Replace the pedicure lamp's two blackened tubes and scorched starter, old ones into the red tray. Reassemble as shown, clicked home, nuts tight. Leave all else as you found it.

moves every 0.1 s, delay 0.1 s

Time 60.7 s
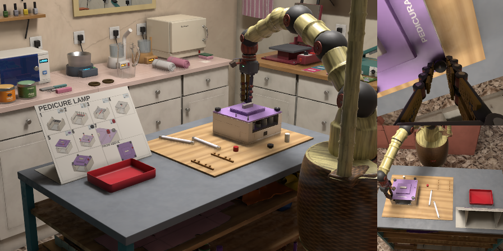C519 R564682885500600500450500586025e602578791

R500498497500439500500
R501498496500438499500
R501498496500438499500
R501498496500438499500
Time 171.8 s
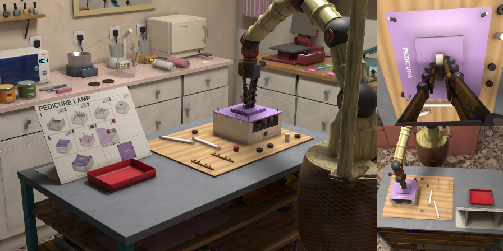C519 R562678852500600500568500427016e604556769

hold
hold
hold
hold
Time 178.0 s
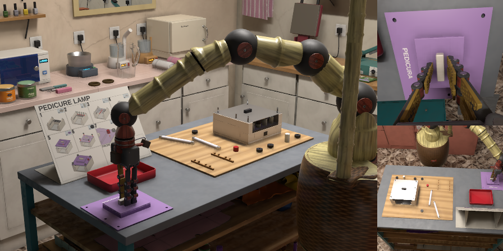C519 R449706673500600500568500426030e541584687

hold
R501485500
R503472502
R508460511
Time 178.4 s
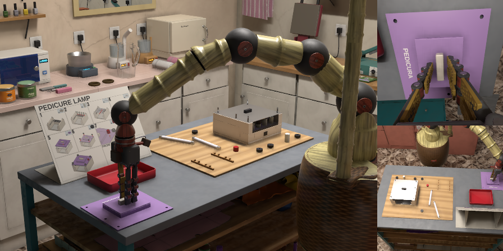C519 R449703673500600500568500426030e541583687

R517460522
R525462537
R532467548
R536474555
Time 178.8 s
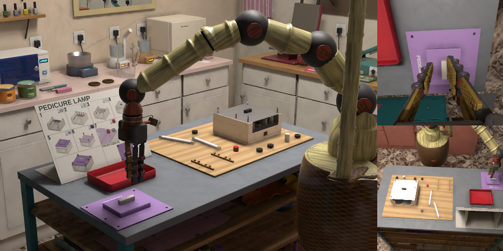C519 R456688683499600500568500426030e549570692

R537478556
R538481556
R538482557
R538484558
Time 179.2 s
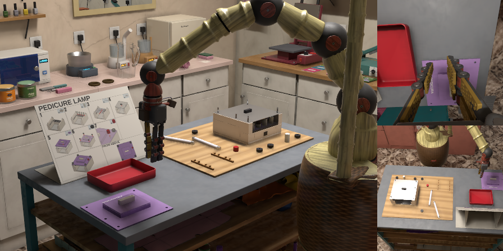C519 R472679709499600499568500426030e564554705

R538486558501500499500
R538487558
R539489558
R539489559
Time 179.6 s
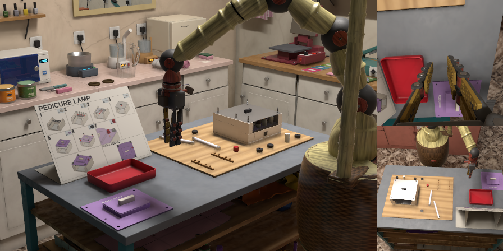C519 R487674732499600499568500426030e575547715

R539489559
R539490559
R539492559
R539492559
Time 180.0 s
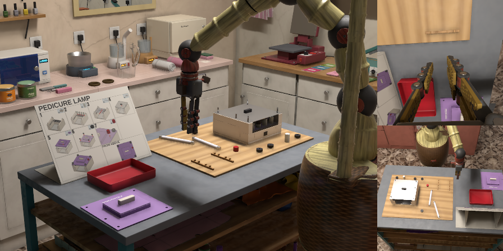C519 R500671752499600499568500426030e582543721

R539492559
R540493559
R540494559502500499500
R540495559
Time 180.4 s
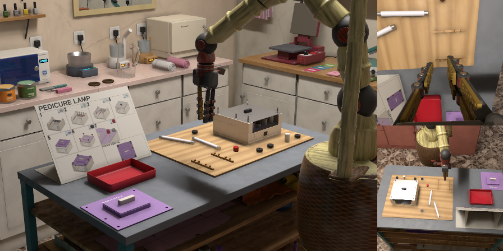C519 R517668779499600499568500427030e592541731

R539495559
R539496559
R539496560
R540496560
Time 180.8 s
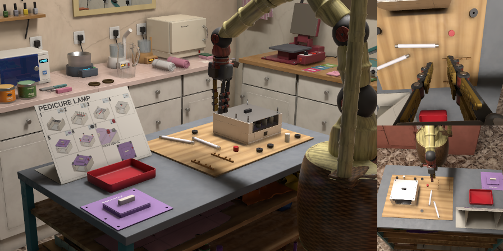C519 R530667799499600499568500427030e596541738

R540497560
R540499559
R539500559
R539501559
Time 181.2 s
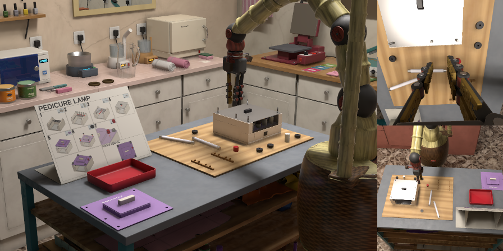C519 R546666823499600499568500427030e601543749

R538503558
R536506554
R532508548
R524510535
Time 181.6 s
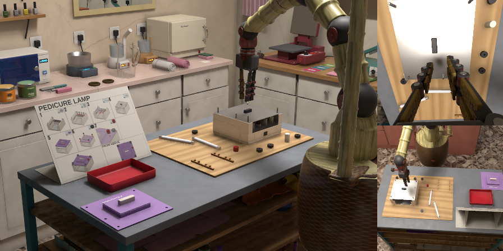C519 R560668846499600499568500427030e604549762

R515511522
R507508509
hold
hold
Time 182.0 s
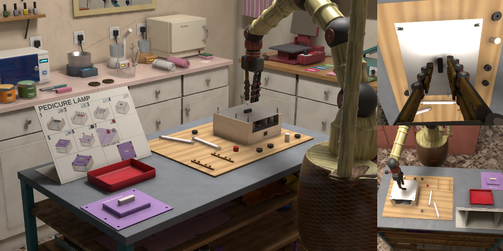C519 R565672855499600499568500427030e606554769

hold
R501499499
hold
hold
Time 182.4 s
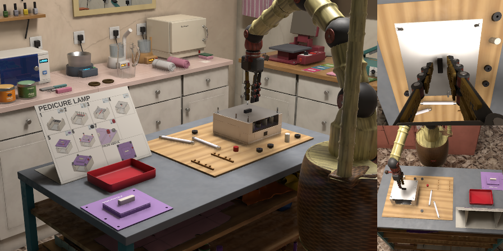C519 R565672855500600500568500427030e606554769

R499499498
hold
hold
R500498498
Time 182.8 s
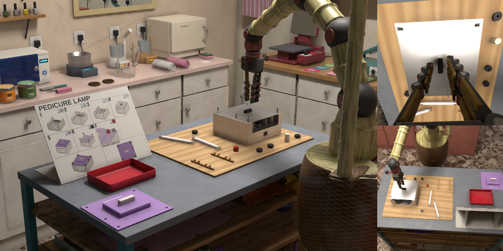C519 R565673854500600500568500427030e606554769

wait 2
R496506495
R492515492
R492519491
R494516494
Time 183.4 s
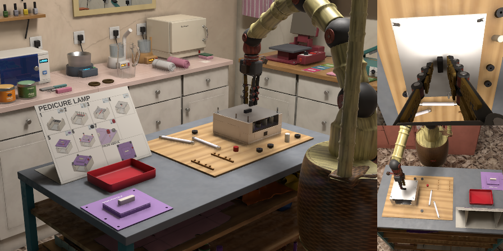C519 R563677853500600500568500427030e605555770

R498514496
R500514497500499500470
R501509498
hold
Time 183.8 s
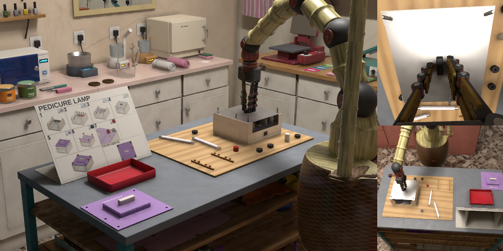C519 R562684852500600500569500427030e603558771

hold
hold
hold
hold
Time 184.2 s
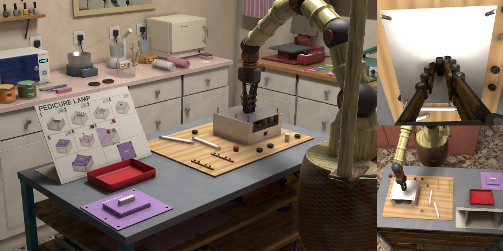C519 R562684852500600500569500427016e603558771

hold
hold
hold
hold
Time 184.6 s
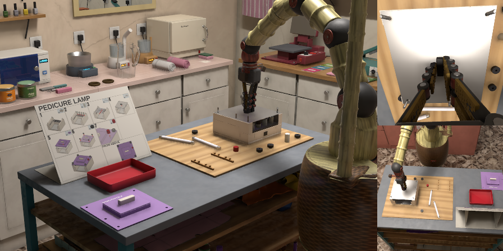C519 R562684852500600500568500427014e603558771

hold
hold
R500498499
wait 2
R500484498
R500471497
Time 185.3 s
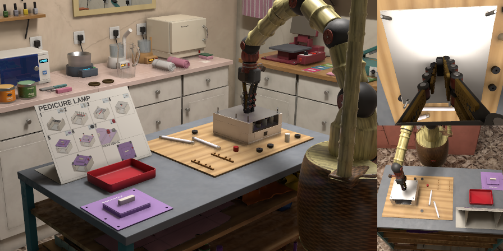C519 R562683852500600499568500427014e603558771

R498460493
R495461485
R485468469
R476477452
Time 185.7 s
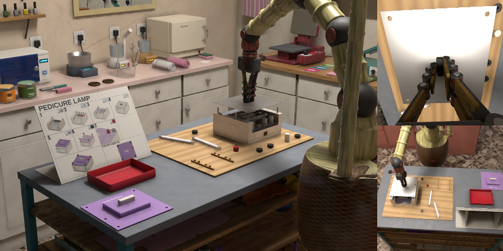C519 R560669846499600500568500427014e605550763

R471487440
R470493436
R471499436
R470502437
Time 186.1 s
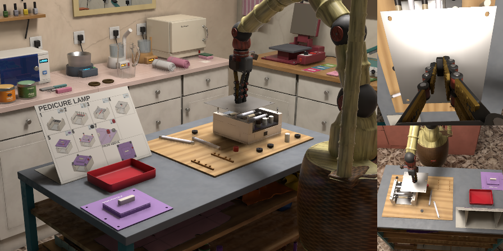C519 R549666825500600501568501427014e603544752

R470505437
R470506437
R471508437
R471510437
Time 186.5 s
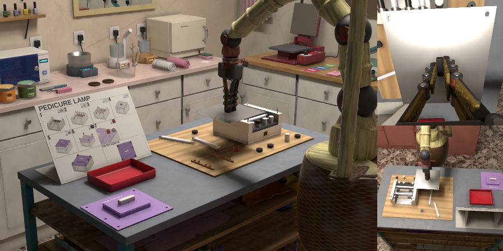C519 R536669796501600501568500427014e599540737

R471511437
R471513437
R471514438
R472515439
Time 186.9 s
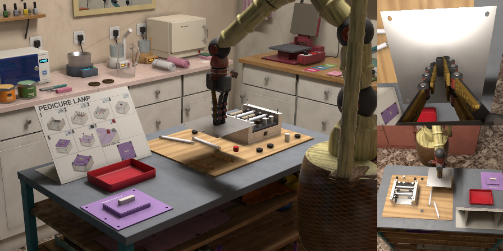C519 R525674774501600501568500427014e596539730

R471516440
R472518440
R472520440
R472521440
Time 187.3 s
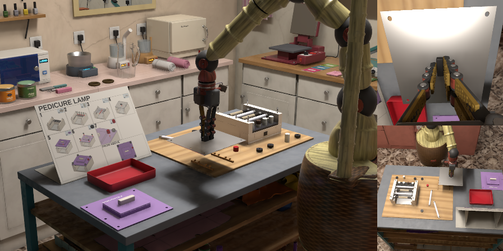C519 R513681749501600501568500427014e588542722

R472523441
R473526443498500501500
R475531446
R478535452
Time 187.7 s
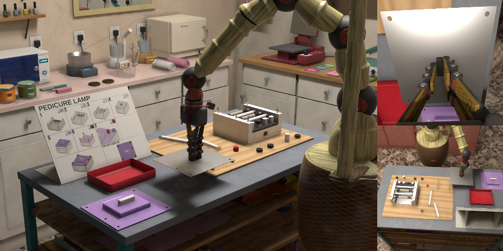C519 R501694723501600501568500427014e574550712

R485537465
R492535480
R498526493
R500517499
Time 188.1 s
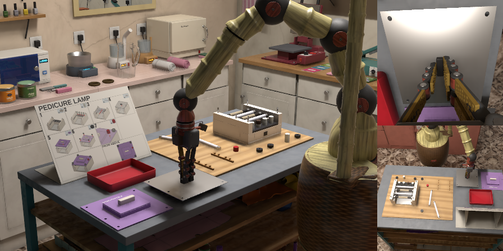C519 R496708713501600500568499427014e565558708

R501508501
hold
R501498500
hold
hold
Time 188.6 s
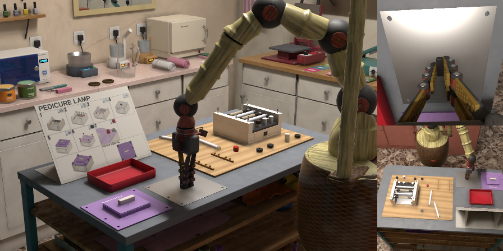C519 R496710713500600500568500427014e564560708

hold
hold
R502498502
hold
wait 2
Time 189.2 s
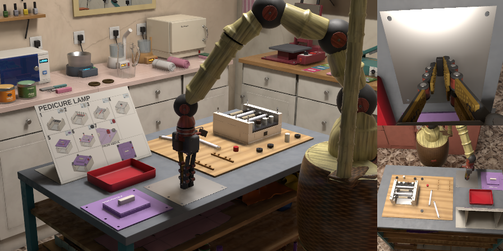C519 R496710714500600500568499427014e564560708

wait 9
R501498500500500500514
hold
hold
hold
hold
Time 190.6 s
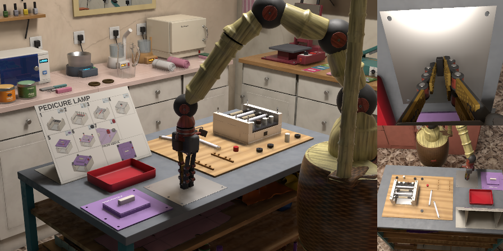C519 R496710714500600500568499427022e564560708

hold
hold
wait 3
R502486500
R503473503500500501495
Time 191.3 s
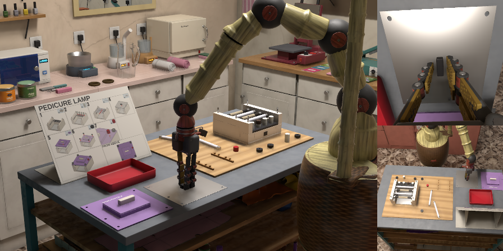C519 R496709714501600500568499427028e564559708

R508461513
R515459526
R521461540
R525465550
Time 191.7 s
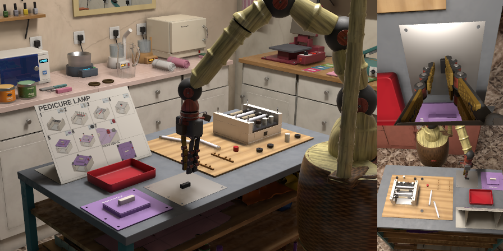C519 R501694723499600499569500427023e575549712

R527470555501501499500
R528472557
R530475558
R530478559
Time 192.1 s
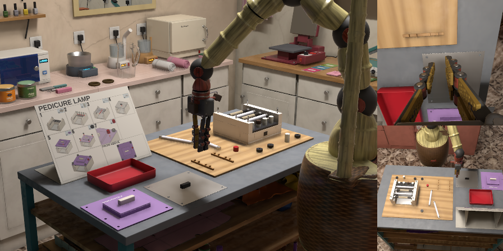C519 R512683745499600499568500427023e586543720

R530480560
R530481560
R531482560
R531483560
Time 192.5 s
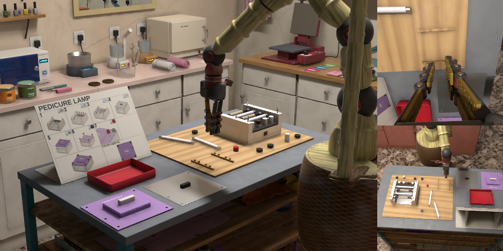C519 R523675769499600499568500427023e594540728

R531485561
R530486562
R531488562
R531489561
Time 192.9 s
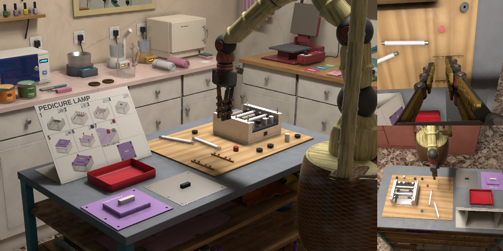C519 R533671791499600499568500427023e598539734

R532490561
R531491562502500499500
R532494562
R531496562
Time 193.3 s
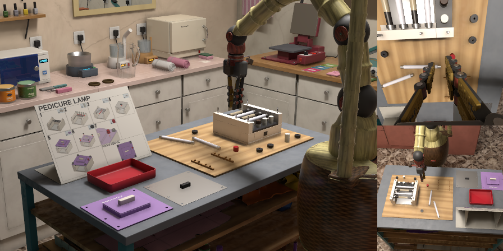C519 R545667815499600499568500427023e602541744

R531499562
R530503561
R528511556
R524518547
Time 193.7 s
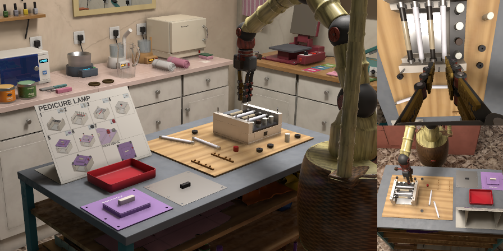C519 R558668843499600499568500427023e604549762

R516527530
R508531515
R502530503
R501524500
